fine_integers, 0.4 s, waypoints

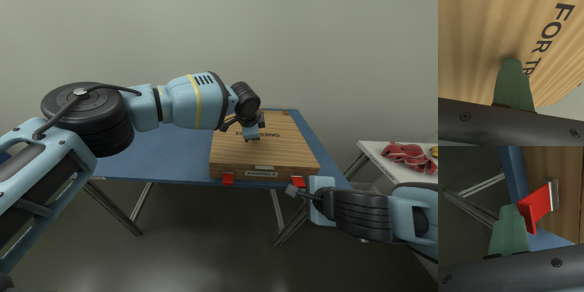R 472 -228 34, 64 -1 -77, 77 2 64, 0. L 655 -90 103, 39 -32 -86, 92 7 39, 0. Base. Head 5 42. Camera 207 7 448, 74 6 -67, 9 -100 0
47184,-22847,3398,18061,18288,6413,0,65464,-9002,10302,18475,18540,648,0,0,0,0,860,7319

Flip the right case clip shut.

47862,-22790,5408,18039,18281,6466,0,65466,-9003,9804,18498,18559,630,18,0,-2,1,843,7316
